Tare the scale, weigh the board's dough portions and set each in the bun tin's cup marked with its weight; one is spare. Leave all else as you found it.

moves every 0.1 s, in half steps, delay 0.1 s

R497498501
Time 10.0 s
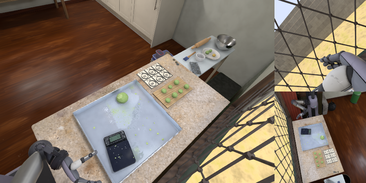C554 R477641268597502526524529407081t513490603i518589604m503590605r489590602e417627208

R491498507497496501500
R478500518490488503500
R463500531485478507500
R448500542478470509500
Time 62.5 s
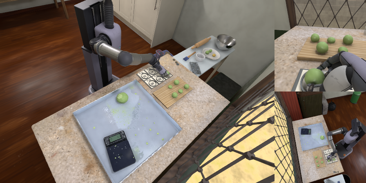C554 R582709453566570527537500407020t512516605i513562606m506536561r492534554e495647417

Rt500493499i500507499m500500501
hold
Rt500499500
hold
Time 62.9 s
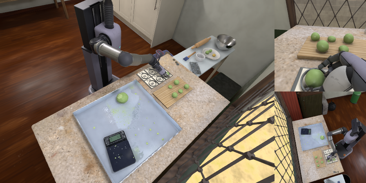C554 R582710453566570527537500407033t512508604i512570605m506536562r492534555e495648417

Ri500499500
R497482501
R494460500
R490432492
R485410482500502500500
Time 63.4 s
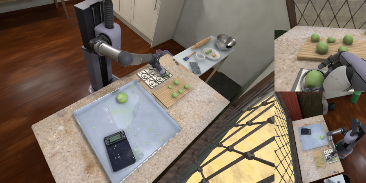C554 R582708453566570527537500407032t512508605i512570605m506536562r492534555e494646417

R479416454500508500500
R473438424500514500500
R472466400501520498500
R470486386501522498500e442502457
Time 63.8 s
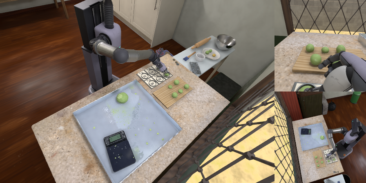C554 R579695447567570525534500406032t512508605i512570605m506536562r492534555e487639414

R472494382499524497500e443510457
R472498382498524499500
R474498398498520499500
R479500419500516500500
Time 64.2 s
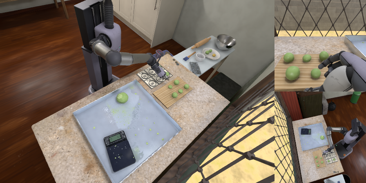C554 R574694428571569516522500402032t512508605i512570605m506536562r492534555e478639407

R487498450
R495498474500506500500
hold
hold
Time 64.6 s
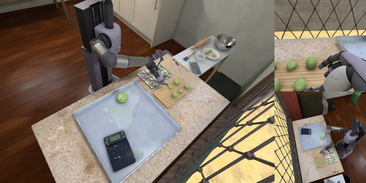C554 R572694417572569511515500401032t512508605i512570605m506536562r492534555e473640404

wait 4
R500500504
hold
hold
hold
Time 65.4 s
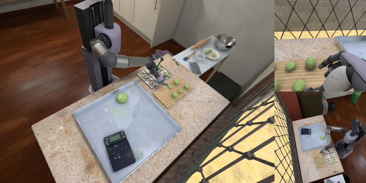C554 R572694417572569511515500401032t512508605i512570605m506536562r492534555e473640404

R516518504
R532538506
R550562508
R560574510
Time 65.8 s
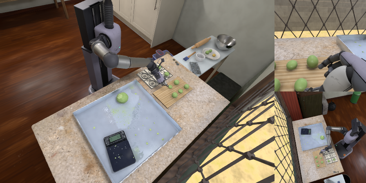C554 R575697417572569511515500401032t512508605i512570605m506536562r492534555e476641405

R554568510
R541552509t500503500i500495501
R525532507t500511500i500488501
R513516505i500489500
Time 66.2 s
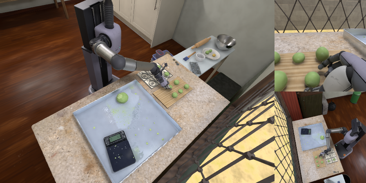C554 R583708418571569511515500401029t512510605i512567606m506536562r492534555e485647409

Rt500509500
Rt501501499i501495499
R501500503t500500499m500500499r500500499
Rt500501500i500498500m499500500r499500500
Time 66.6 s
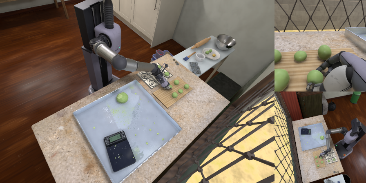C554 R584709418572569511515500401016t512518604i513558605m506536562r492534555e487649410

Rr500500499
R499494502m500500499
R499470502t500503500i500501500m500500501r500500501
R499446502i500497500m500501500r500500501
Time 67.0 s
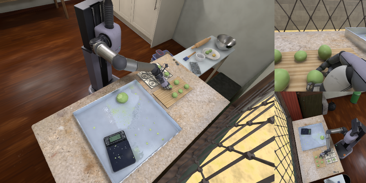C554 R584709418572569511515500401015t512519605i513558605m505536561r492534554e487649410

R499430502r500500499e485468499
R499430502m500500499e484470498
R499448502t500502499i500497499e488480498
hold
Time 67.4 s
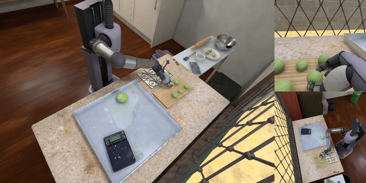C554 R584699418572569511515500401014t512520605i513556606m505537561r492534554e485644410

Rt500502500
Ri500499500
hold
hold
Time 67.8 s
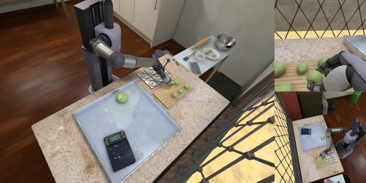C554 R584697418572569511515500401012t512521605i513555605m505536561r492534554e484643409

R485492482500506500500
R469484458500510500500r500500501
R447476431501516498500
R431472412499520497500
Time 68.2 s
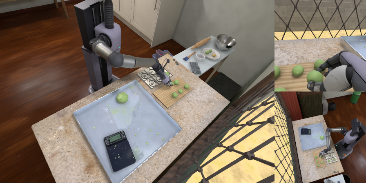C554 R582696414572569508511500401012t512521605i513555605m505536561r492534554e482642408

R423474398499524497500
R419478392498526499500
R417482390500526500500e418504467
R417486390500526500500e419510470
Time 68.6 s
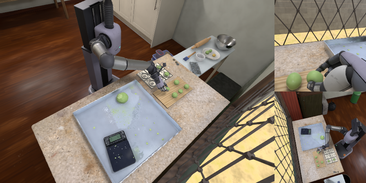C554 R569692397573568499498500400012t512521605i513555605m505536561r492534555e471640403

R416492389500526500500e423518473
R417496390498526499500
R417498390498526499500
R417498390498528499500
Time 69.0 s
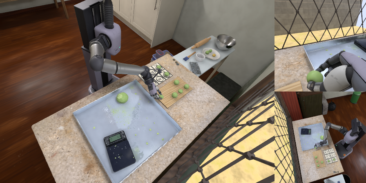C554 R556691379572568488484500401012t512521605i513555605m505536561r492534555e457642398

R416498389500528500500
R417498390501528498500
R417498390499526497500
R418498388498526499500
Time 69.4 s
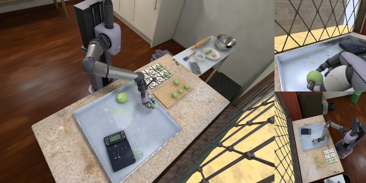C554 R542690360570567477469500405012t512521605i513555605m505536561r492534555e447645396

R416498387498526499500
R418498388498526499500
R417500390500526500500
R417498390500526500500
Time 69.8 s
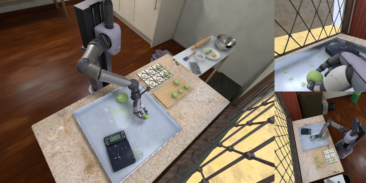C554 R529691341567567467456499410012t512521605i513555605m505536561r492534555e439648396

R417498390499528497500e481516499
R418500388499528497500e490518498
R418502388498528499500
R418504388498526499500
